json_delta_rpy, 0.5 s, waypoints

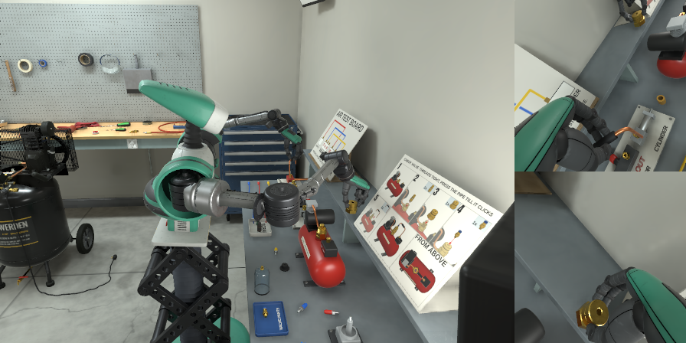R 606 -47 257, -1 0 -100, 95 31 0, 29, tips 15 23 124, 24 68 125, 6 67 125, -10 43 56, -22 42 51. L 443 351 302, 1 0 -100, -87 50 -1, 8, tips 15 -35 124, 23 -58 125, 6 -58 125, -10 -43 56, -22 -42 51. Base. Camera 184 -1119 818, 6 93 -37, 100 -6 0

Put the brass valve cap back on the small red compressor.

{"right": {"position": {"x": -89.3, "y": -31.7, "z": -3.1}, "rotation": {"roll": 0.9, "pitch": 0.1, "yaw": 25.7}, "grip": 0.14, "thumb": {"thumb_x": 1.6, "thumb_y": 20.7, "thumb_z": -5.9}, "index": {"index_x": -1.4, "index_y": -9.7, "index_z": -2.8}, "middle": {"middle_x": -0.5, "middle_y": -9.0, "middle_z": -3.6}, "ring": {"ring_x": -0.1, "ring_y": 0.2, "ring_z": -0.2}, "little": {"little_x": 0.7, "little_y": -0.8, "little_z": 0.8}}, "left": {"position": {"x": -0.4, "y": -0.1, "z": 0.3}, "grip": 0.00, "thumb": {"thumb_x": 1.2, "thumb_y": -12.9, "thumb_z": -4.1}, "index": {"index_x": -0.9, "index_y": 6.7, "index_z": -2.6}, "middle": {"middle_x": -1.2, "middle_y": 5.6, "middle_z": -2.1}, "ring": {"ring_x": -0.1, "ring_y": -0.2, "ring_z": -0.1}, "little": {"little_x": 0.4, "little_y": -0.1, "little_z": 0.1}}, "base": {"forward": -0.1, "left": 0.0, "turn_left": 0.0}}
